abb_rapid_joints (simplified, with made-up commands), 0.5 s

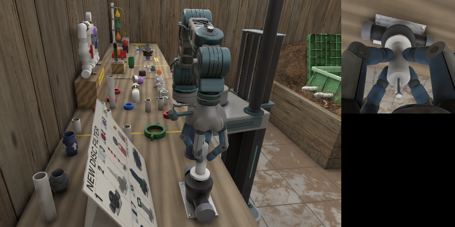R joints -7 -67 32 78 -1 71 -152, 346 455 172, 0 0 -100, -69 -73 0, 25, tips 0 -22 157, 23 0 157, 0 22 157, -22 0 157. Torso joints 578. Base. Camera 629 946 558, -31 -85 -43, -94 33 4
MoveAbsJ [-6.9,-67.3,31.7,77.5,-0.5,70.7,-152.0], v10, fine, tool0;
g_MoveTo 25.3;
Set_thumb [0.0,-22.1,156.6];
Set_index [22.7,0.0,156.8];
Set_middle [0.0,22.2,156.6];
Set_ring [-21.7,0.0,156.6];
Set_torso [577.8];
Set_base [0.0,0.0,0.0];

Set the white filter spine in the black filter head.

MoveAbsJ [-6.5,-68.0,32.9,78.9,0.2,68.1,-152.4], v40, fine, tool0;
g_MoveTo 10.6;
Set_thumb [0.0,-11.9,152.2];
Set_index [5.0,0.0,148.0];
Set_middle [0.0,5.5,148.7];
Set_ring [-6.4,0.0,149.2];
